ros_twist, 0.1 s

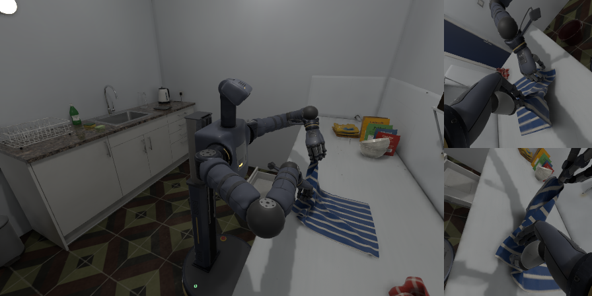R 391 -2 941, 3 2 -100, 44 90 3, 30, tips 14 25 125, 21 69 126, 4 70 125, -12 70 121, -27 72 109. L 430 122 1091, 31 0 -95, -8 100 -2, 0, tips 15 -42 124, 22 -53 126, 2 -46 125, -12 -47 122, -28 -49 109. Base. Camera 417 -806 1525, -41 82 -41, 90 44 -1

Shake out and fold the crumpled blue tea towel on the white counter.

right_twist: {linear: {x: -0.003, y: 0.009, z: -0.025}, angular: {x: 0.01, y: 0.01, z: -0.06}}
right_gripper: {position: 0.030}
right_thumb: {thumb_x: 0.000, thumb_y: 0.000, thumb_z: 0.000}
right_index: {index_x: 0.000, index_y: 0.000, index_z: 0.000}
right_middle: {middle_x: 0.000, middle_y: 0.000, middle_z: 0.000}
right_ring: {ring_x: 0.000, ring_y: 0.000, ring_z: 0.000}
right_little: {little_x: 0.000, little_y: 0.000, little_z: 0.000}
left_twist: {linear: {x: 0.000, y: 0.000, z: 0.000}, angular: {x: 0.00, y: 0.00, z: 0.00}}
left_gripper: {position: 0.000}
left_thumb: {thumb_x: 0.000, thumb_y: 0.000, thumb_z: 0.000}
left_index: {index_x: 0.000, index_y: 0.000, index_z: 0.000}
left_middle: {middle_x: 0.000, middle_y: 0.000, middle_z: 0.000}
left_ring: {ring_x: 0.000, ring_y: 0.000, ring_z: 0.000}
left_little: {little_x: 0.000, little_y: 0.000, little_z: 0.000}
cmd_vel: {linear: {x: 0.000, y: 0.000}, angular: {z: 0.00}}
